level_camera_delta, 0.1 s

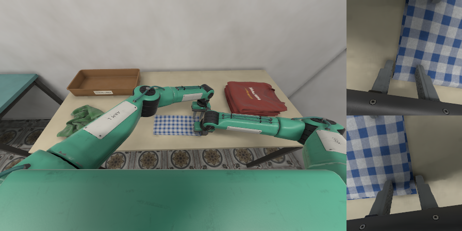R 166 670 340, -7 98 18, 100 8 -1, 37. L 168 670 454, -8 98 -17, -100 -8 1, 37. Base. Head 0 55. Camera 1486, 0 82 57, 100 0 0

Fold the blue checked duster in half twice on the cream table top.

R500502500500500501497 L500502500500500501497 B500500500
